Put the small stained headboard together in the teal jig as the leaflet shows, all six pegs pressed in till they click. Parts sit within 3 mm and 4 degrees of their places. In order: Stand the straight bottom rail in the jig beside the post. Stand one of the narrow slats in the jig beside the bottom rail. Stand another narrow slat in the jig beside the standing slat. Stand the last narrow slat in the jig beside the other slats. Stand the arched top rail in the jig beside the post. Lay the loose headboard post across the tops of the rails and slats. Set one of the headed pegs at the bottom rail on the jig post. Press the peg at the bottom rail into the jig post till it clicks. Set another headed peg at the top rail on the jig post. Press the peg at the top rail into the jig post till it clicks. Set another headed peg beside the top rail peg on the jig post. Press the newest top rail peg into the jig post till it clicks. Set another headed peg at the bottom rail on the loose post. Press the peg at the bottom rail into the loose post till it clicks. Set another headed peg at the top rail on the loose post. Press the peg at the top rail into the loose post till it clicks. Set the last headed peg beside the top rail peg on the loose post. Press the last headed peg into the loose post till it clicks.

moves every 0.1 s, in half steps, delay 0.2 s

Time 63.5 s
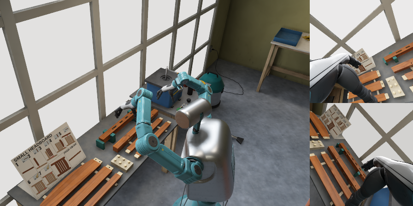C536 R538780646500600500404500528096t515488623i521606624m504606625e612774668 L475753557500600500596500472096t515512623i521394624m504394625e505733483

hold
B504499496
B515498485
B530496471
B544494459
B553492451
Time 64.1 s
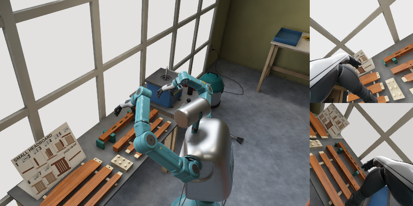C536 R538779651499600500405499532096t515488623i521606624m504606625e613774671 L471752565500600500595500468096t515512623i521394624m504394625e497733490

B556491447
B555491447
B550492452
B541494461
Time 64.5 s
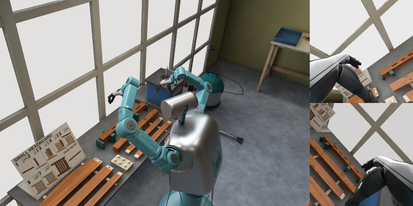C536 R536780673500600500411500546096t515488623i521606624m504606625e614774680 L456753598500600500589500454096t515512623i521394624m504394625e471733519

B529496472
B514498486
hold
hold
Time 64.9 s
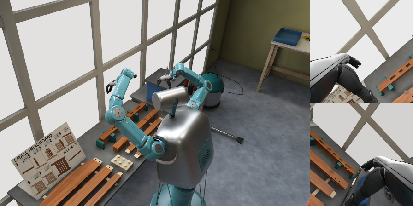C536 R537780686500600500416500554096t515488623i521606624m504606625e615774685 L450753618500600500584499446096t515512623i521394624m504394625e459733538

hold
hold
hold
hold
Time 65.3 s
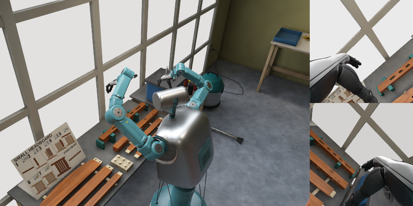C536 R537780685500600500416500554096t515488623i521606624m504606625e615774685 L451753617500600500584500446096t515512623i521394624m504394625e459733537

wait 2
R500502500 L500502500
Re505494497 Le500496498
Re511488494 L498502500e499492496
Re514482491 Le499488494
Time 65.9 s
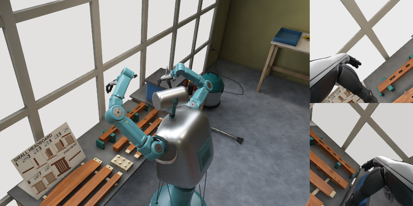C536 R537780685500600500416500554096t515488623i521606624m504606625e615774685 L451753617500600500584500446096t515512623i521394624m504394625e459733537

R500502500e518478490 Le499486494
Re522472487 L500502500e500482492
Re524468487 Le500480492
R500502500e524464487 Le500478492
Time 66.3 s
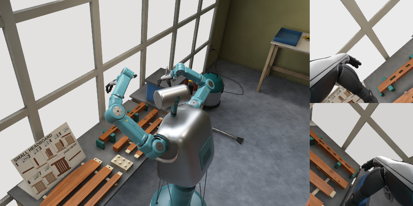C536 R537780685500600500416500554096t515488623i521606624m504606625e619769683 L451753617500600500584500446096t515512623i521394624m504394625e459730536

Re524462487 Le502476491
Re522462487 Le502474491
Re520462488 Le502476491
Re518462488 Le503476493
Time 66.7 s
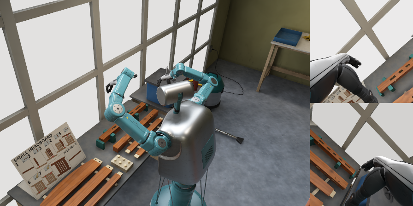C536 R537780685500600500416500554096t515488623i521606624m504606625e624762680 L451753617500600500584500446096t515512623i521394624m504394625e459725534

Re516462490 Le503476493
Re514462491 L500500500e503476493
R500498500e514462491 Le503476493
Re511468494 Le503480495
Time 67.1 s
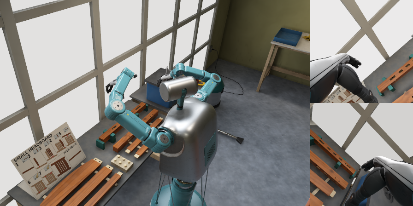C536 R537780685500600500416500554096t515488623i521606624m504606625e627754678 L451753617500600500584500446096t515512623i521394624m504394625e460720533

Re509474494 L500498500e503484497
R500500500e505482497 Le502488498
Re503488497
hold
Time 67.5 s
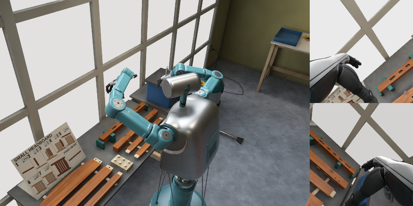C536 R537780685500600500416500554096t515488623i521606624m504606625e629748677 L451753617500600500584500446096t515512623i521394624m504394625e461716532

hold
R500498500
Lt500501499i500498499
Lt500508497i500491496m500495498
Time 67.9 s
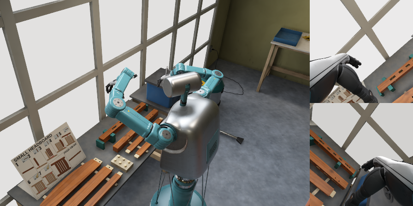C536 R537780685500600500416500554096t515488623i521606624m504606625e629747676 L451753617500600500584500446096t515512623i521394624m504394625e461716532

Lt499515492i500485491m500486492
Lt500520487i500478485m500484489
Lt501517486m500485488
Lt499510491i500490491
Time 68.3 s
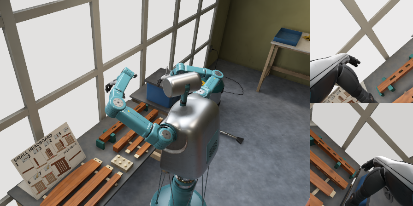C536 R537780685500600500416500554096t515488623i521606624m504606625e629747676 L451753617500600500584500446096t515526616i521381617m504382618e461716532

Lt500504495i500496495m500492493
Lm500495496
Li500499499
hold
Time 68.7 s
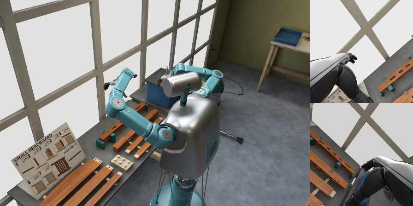C536 R537780685500600500416500554096t515488623i521606624m504606625e629747676 L451753617500600500584500446096t515536606i521371607m504371609e461716532

L502502502500502498500
L505508503501504496500
L505512505503506493500e489520498
L507516505502510491500e486528501
L507520505504512489500e481540498
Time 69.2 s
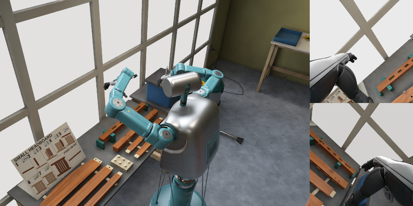C536 R537780685500600500416500554096t515488623i521606624m504606625e629747676 L452754618502600500583498445096t516536606i521370607m504370608e460718532

L510524506506514489500e479548496
L507528505505516487500e480550494
L507530505507516484500e480558492
L504530501510516481500e479568488
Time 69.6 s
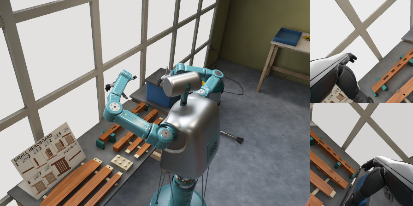C536 R537780685500600500416500554096t515488623i521606624m504606625e629747676 L454758619510599503577494437096t516536606i521370607m504370608e456727531

L500532498512516481500e480576484
L495534495515516483500e484582481
L488538490515514483500e487588476
L478538482517510484500e492592471
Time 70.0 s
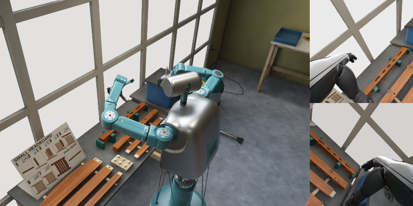C536 R537780685500600500416500554096t515488623i521606624m504606625e629747676 L455765619523597508568490428096t516536606i521370607m504370608e452742528

L470542476517508484500e499594466
L462546467517504486500e506594460
L456552458518500488500e511596455
L448558448516498490500e517594447
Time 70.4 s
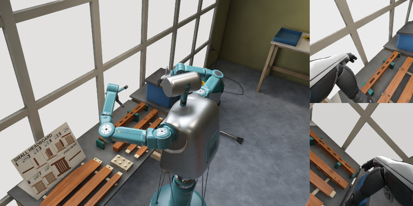C536 R537780685500600500416500554096t515488623i521606624m504606625e629747676 L450773616535592518562491422096t516536606i521370607m504370608e451762521

L443564437515494493500e525590444
L441568427512490497500e532584440
L439572415508488500500e539578434
L438576405505486503500e542568431
